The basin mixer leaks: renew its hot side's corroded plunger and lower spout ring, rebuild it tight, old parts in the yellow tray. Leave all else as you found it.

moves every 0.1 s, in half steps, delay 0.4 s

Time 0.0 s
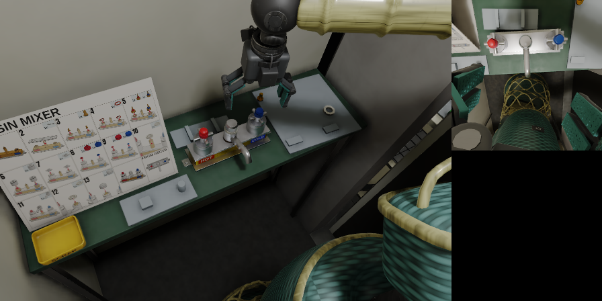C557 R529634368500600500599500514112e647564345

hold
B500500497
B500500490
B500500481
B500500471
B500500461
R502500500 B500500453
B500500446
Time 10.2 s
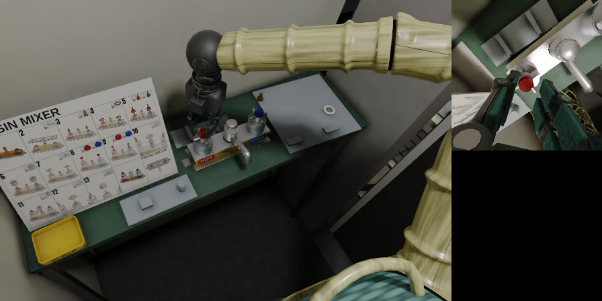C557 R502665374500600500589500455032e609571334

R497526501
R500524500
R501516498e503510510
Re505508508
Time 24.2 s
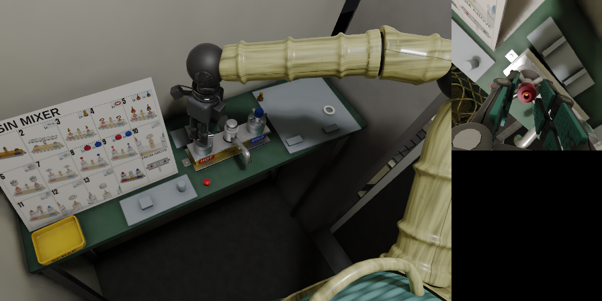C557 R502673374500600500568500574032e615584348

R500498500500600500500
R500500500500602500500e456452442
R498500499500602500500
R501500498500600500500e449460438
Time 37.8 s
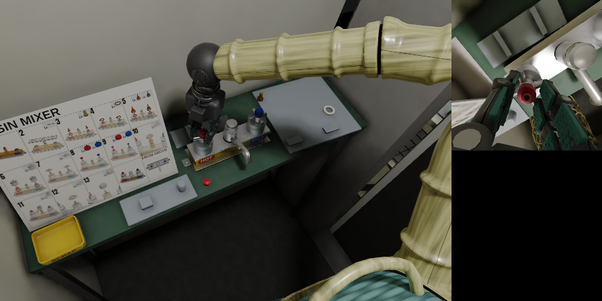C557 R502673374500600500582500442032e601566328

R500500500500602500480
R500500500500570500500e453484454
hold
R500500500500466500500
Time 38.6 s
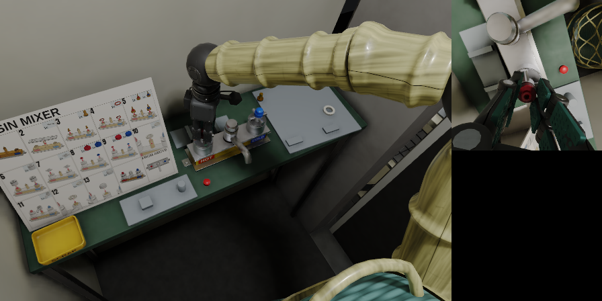C557 R502673374500600500493500400022e583556309

R500498500500392500500
R500498500500392500500e559550570
R502498501500394500500
R502498501499392502500e548554564
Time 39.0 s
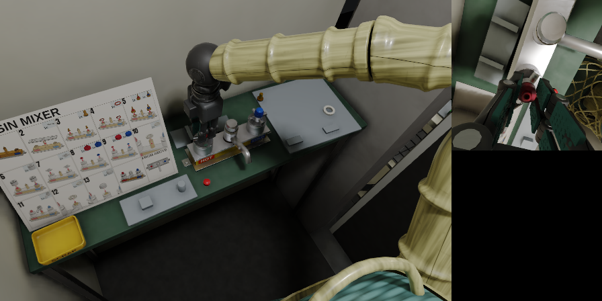C557 R502673374500600500568500427022e598564325

R500498500499392502500
R500498500500392500500e536556557
R500498500500392500500
R500498500499392502500e530556550
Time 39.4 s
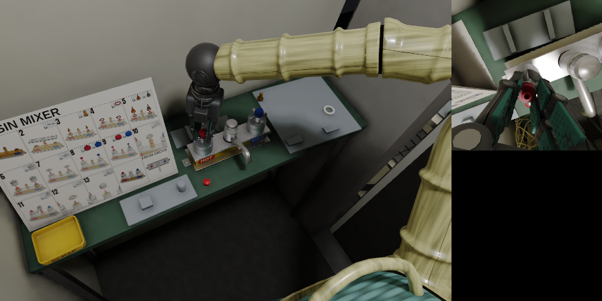C557 R502673374500600500600500502022e609575339

R500498500500392500500
R500498500500392500500e520554542
R500498500499392502500
R500498500499392502500e514552535
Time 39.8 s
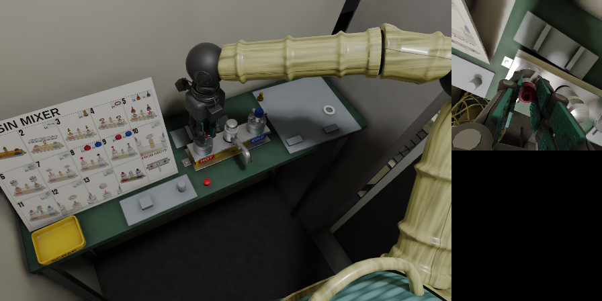C557 R502673374500600500573500568022e615584348

R498498499500392500500e512552535
R498498499500392500500
R498498499499394502500e510546530
R498498499500392500500
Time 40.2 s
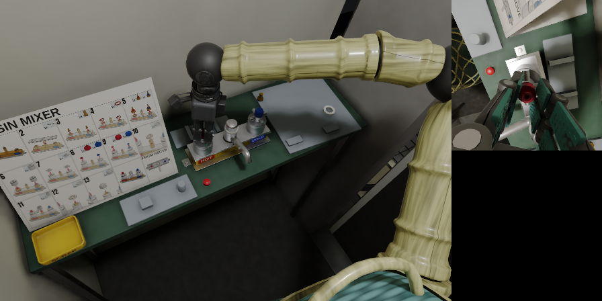C557 R502673374500600500499500600022e619595357

R500496500500396500500e505544526
R498494499499396502500
R498494499500398500500e503540520
R498492499500398500500
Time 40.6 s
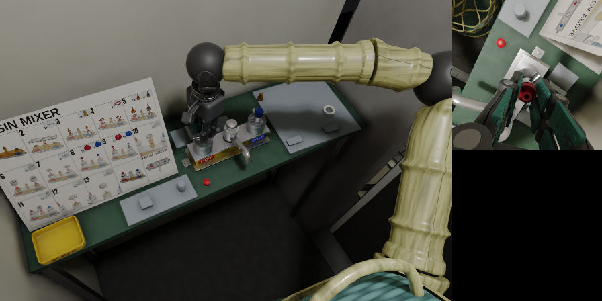C557 R502673374500600500419500559022e621608366

R500490500499398502500e502536518
R500490500499396502500e500534517
R500488500500398500500e498532516
R500488500500422500500e498526512
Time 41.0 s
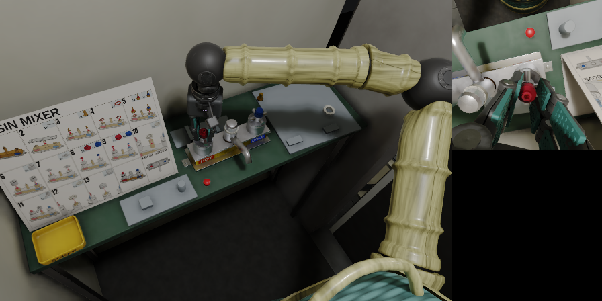C557 R502673374500600500400500494022e622616370

R500488500499464502500
hold
R498502499501498498500
hold
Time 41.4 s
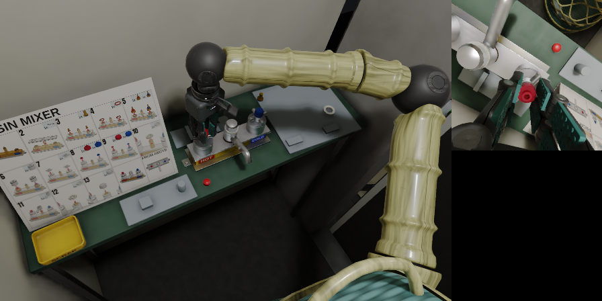C557 R502671375500600500437500423022e622625374

hold
hold
R501490498
R501480496500502500500
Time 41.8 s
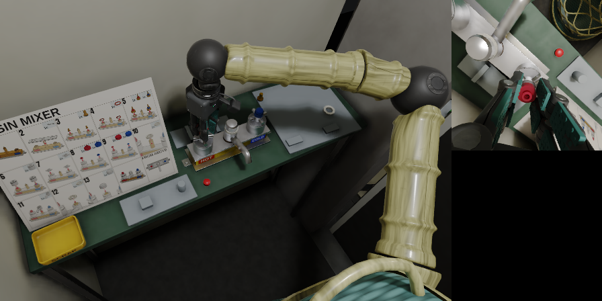C557 R502671375500600500440500420022e621625374

R510478485500508500500
R523482473500514500500
R540492457500520500500e542490486
R548506448500526500500e551496485
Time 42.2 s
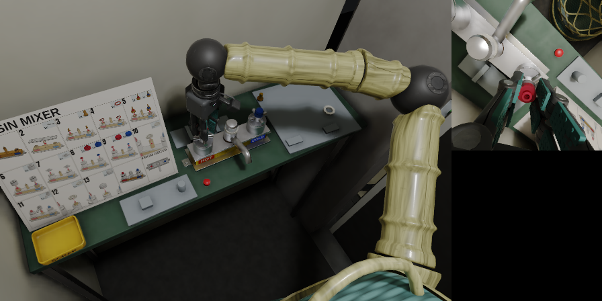C557 R502670374500600500440500420022e621625374

R544528453500526500500e545500487
R534544462498524499500e537508493
R523558473498524499500e525518501
R518568481498526499500
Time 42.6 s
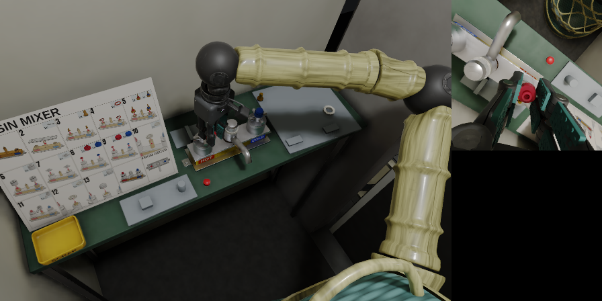C557 R510668366500600501428500430022e630621371

R511574487498526499500
R507572492500524500500e505524508
R503560497500520500500
R500546500500516500500
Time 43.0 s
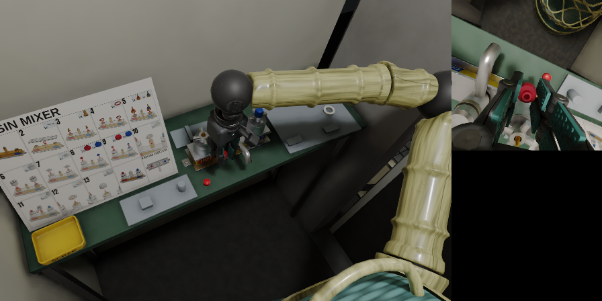C557 R515678360500600500418500443022e635623370

R499524497
hold
hold
hold
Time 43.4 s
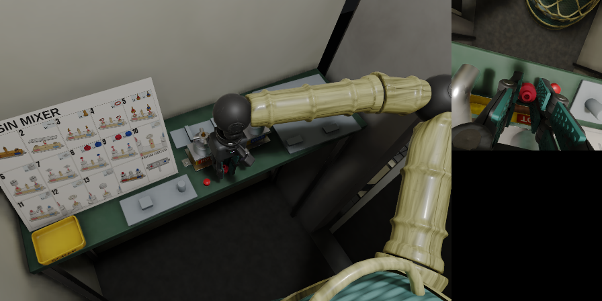C557 R517693358500600500409500458022e636628371

R498516499
R498532499
R498532499e499520508
R500520500
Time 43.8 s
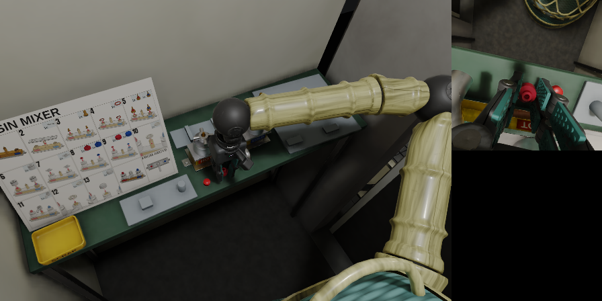C557 R517695358500600500408500460022e636629372

R500510500
hold
hold
R500500500500500500513
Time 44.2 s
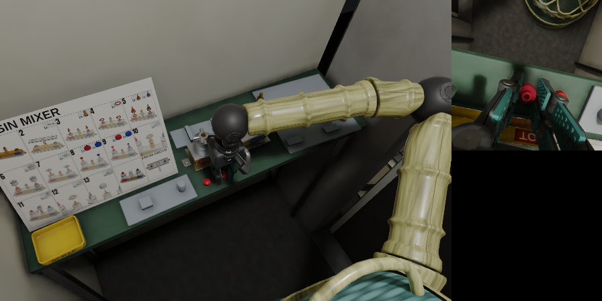C557 R517701358500600500408500460022e635631373

hold
hold
hold
hold
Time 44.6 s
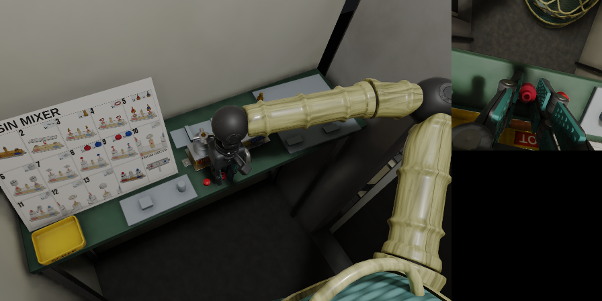C557 R517701358500600500408500460022e635632373

hold
R500482500
R500462500500504500500
R498438499500518500500e505470487
R495418502500530500500e503458482
R493406508500538500500e498448478
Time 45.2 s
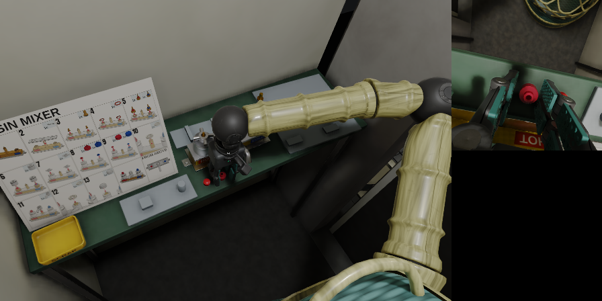C557 R517701358500600500408500460035e635632373

R489402511500544500521e494444476
R482406519500544500500e484446479
R472414528500542500500e472452483
R461430541500540500500e461460489
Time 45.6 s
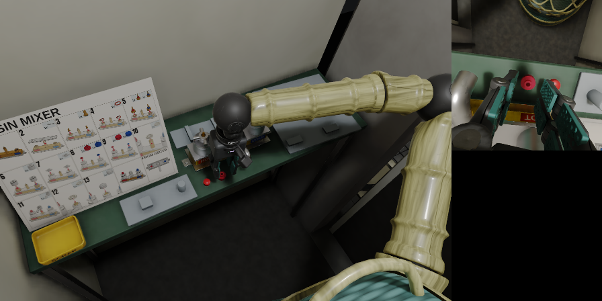C557 R516689358500600500404500472035e636625370

R457450546500538500500e455468494
R460474543501534498500e458476499
R467498535500530500500e465488502
R475526527502534501500e477498504
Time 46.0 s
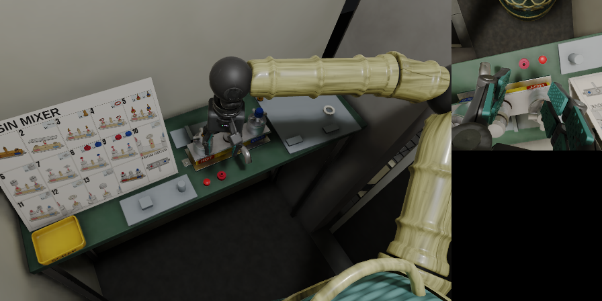C557 R511666364499600500400499509056e631611365

R485548518502534501500e485506507
R492552510500528500500e493508508
R497546501500520500500e498508506
R499526497
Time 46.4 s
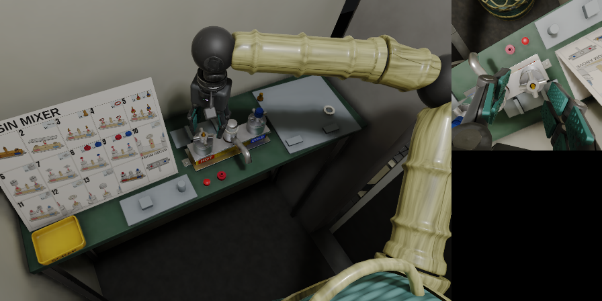C557 R504661372500600499405500532056e624608365

hold
R500500500
hold
R500500500500502500500
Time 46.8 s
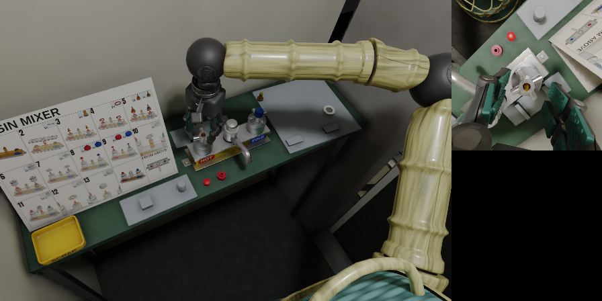C557 R502671374500600500414500551056e622610366

hold
R498504499
R498516499
R500524500
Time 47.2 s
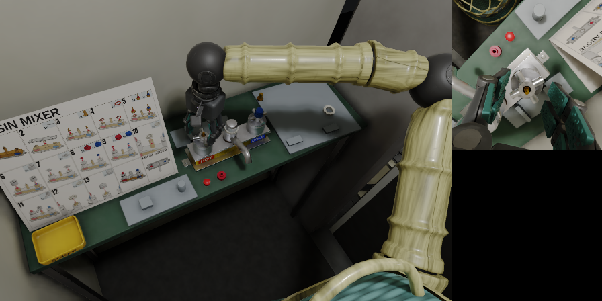C557 R502673374500600500415500552056e622610366

R500526500
R500518500
R501508498
hold
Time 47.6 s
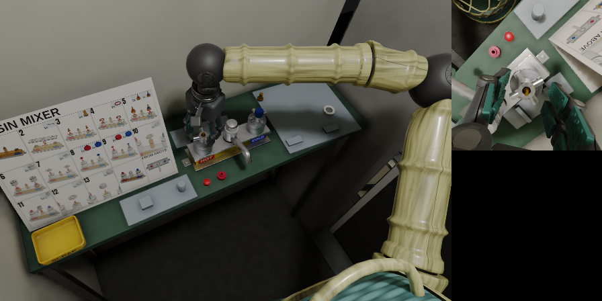C557 R502675374500600500415500553056e622611367

hold
R498498499500500500481
hold
hold
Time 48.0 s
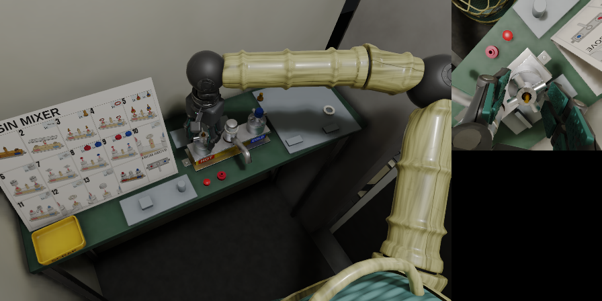C557 R502678374500600500415500553056e622611367

hold
hold
hold
R500492500
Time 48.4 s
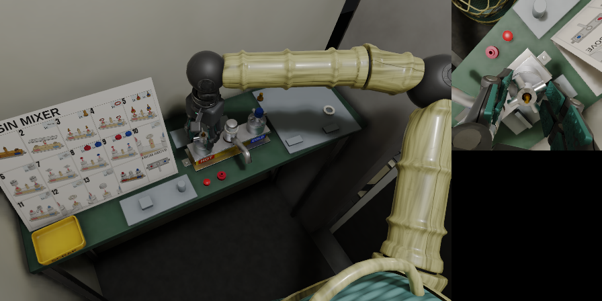C557 R502678374500600500415500553046e621611367

R500484500e502500501
R500476500
R500476500
R500474500
R500474500
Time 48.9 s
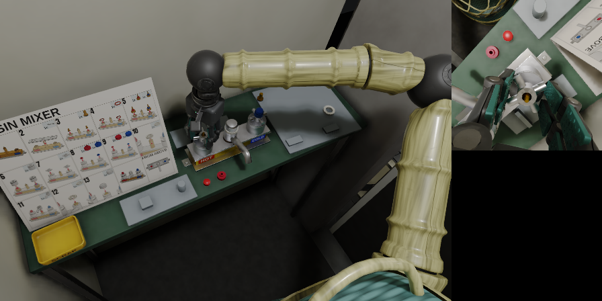C557 R502677374500600500415500553046e622611367

R500476500
R498482499
R498490499
hold
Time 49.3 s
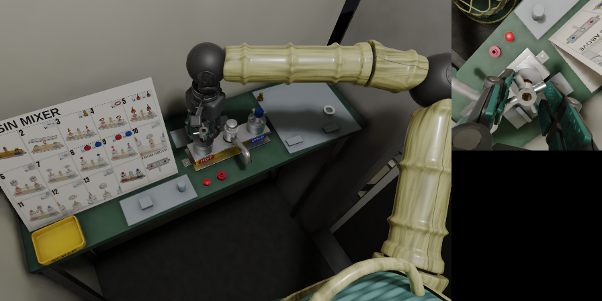C557 R502672374500600500415500553046e622610367

hold
hold
R500496500500502500500
R508482507500516500500e508496495
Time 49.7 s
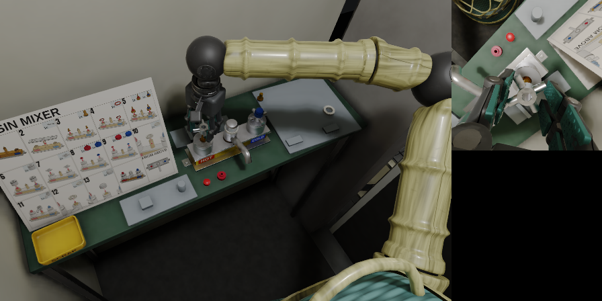C557 R502669374500600500415500553046e622608365

R518470520500534500500e516488487
R539474545500558500500e531484482
R556484566500576500500e544486480
R566492579500580500500e548490480
R569500582500580500500e544494480
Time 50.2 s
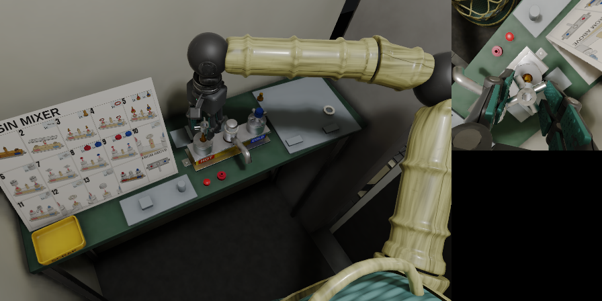C557 R503666376500600500420500560046e622607365

R570504580501578498500e541496483
R568506580501576498500e535498486
R564518574501578498500e528500489
R555534564501578498500e523502491
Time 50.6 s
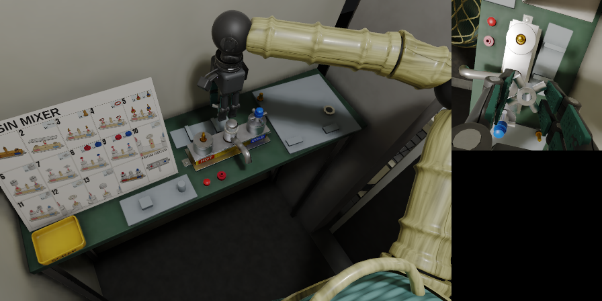C557 R517664393499600499472500596046e633605360

R543552549503576499500e517504496
R531566536503572499500e511506500
R517574522500570500500e500506504
R508576512500566500500e495506507
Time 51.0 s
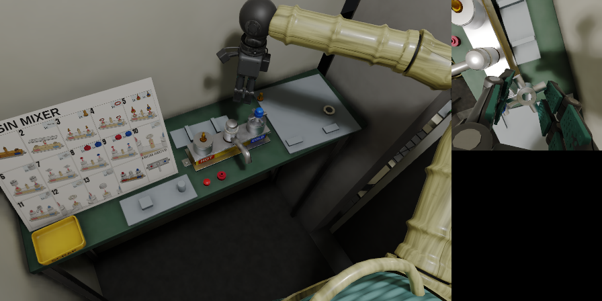C557 R530667408500600499524501597046e639605358

R504566506501558498500e493504506
R502550501500544500500
R501526498500524500500
hold
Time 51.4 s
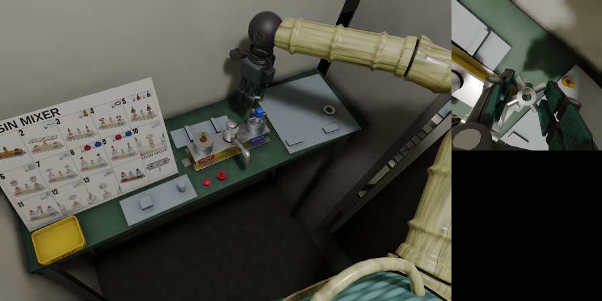C557 R536682415500600500572501570046e641606358

R498498499
R498498499
hold
hold
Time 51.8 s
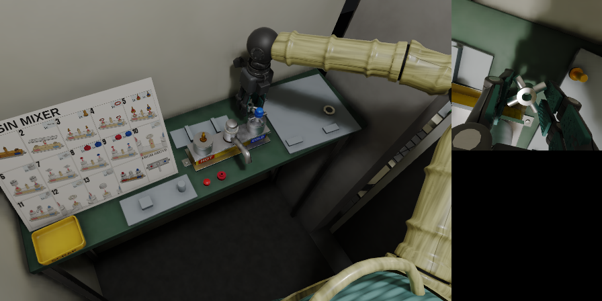C557 R537691415500600500588500547046e640607359

hold
R498498499
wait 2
R499514497
R501530498
R500540500
R500540500e500518511
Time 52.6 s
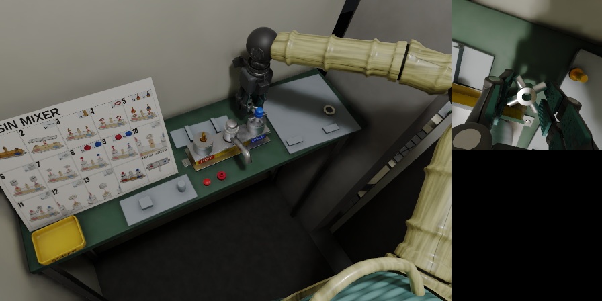C557 R537691415500600500588500548046e639607359

R498530499
R500518500
hold
hold
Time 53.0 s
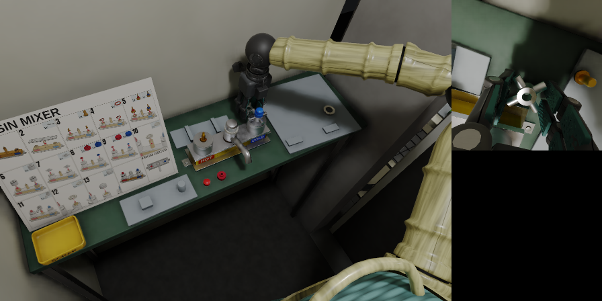C557 R537698415500600500588500548046e639609361

R498500499
R498498499500500500510
R498498499500500500508
hold
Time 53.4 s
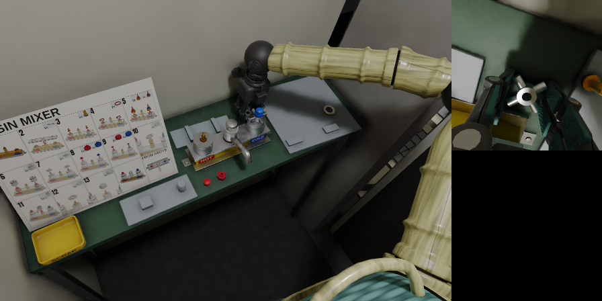C557 R537701415500600500588500548046e639610361

hold
R500500500
hold
hold
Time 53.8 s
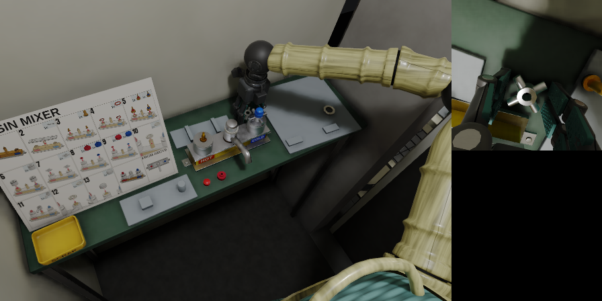C557 R537701415500600500588500548054e639610361

R500480500
R501458498500504500500
R497430497500514500500e503474482
R493412495500524500500e500466477
R489400489500530500500e494454472
R484398479500530500511e489450468
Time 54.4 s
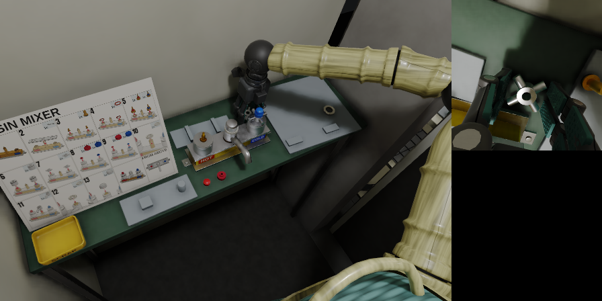C557 R537700416500600500588500548054e639609361

R474410468500530500500e482452469
R464430460500528500500e474456473
R452454447498526499500e468458477
R445476436498524499500e465462480
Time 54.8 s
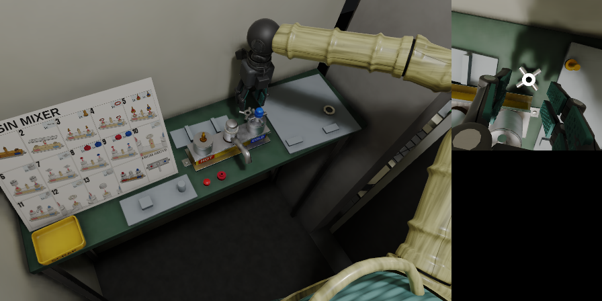C557 R536681414500600500594500533054e639601356

R436490426500526500500e458462480
R431498422500526500500e454462480
R430502420500526500500e448462480
R430506420500528500500e447464477
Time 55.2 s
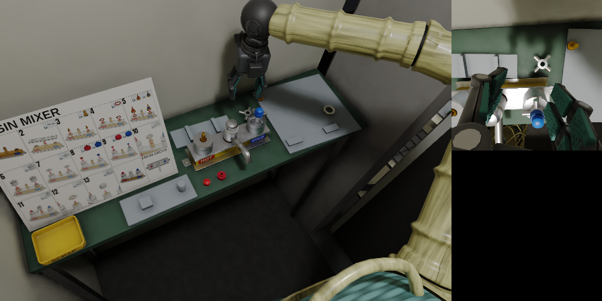C557 R528665405500600500599500512065e633591350

R438514427497526501500
R447524437497524501500
R466534461499518502500
R484542481499510502500e481502505
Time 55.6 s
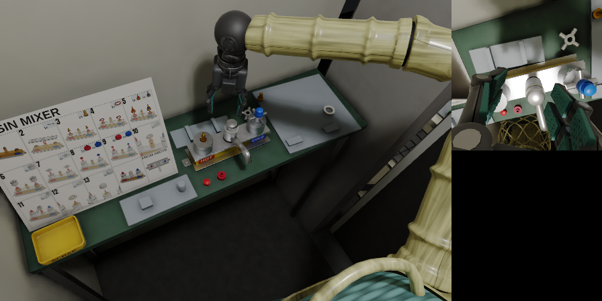C557 R513664388500600501600500491065e623582345

R498544495e492510514
R500540500e494512515
R498522499500500500500e496508509
hold
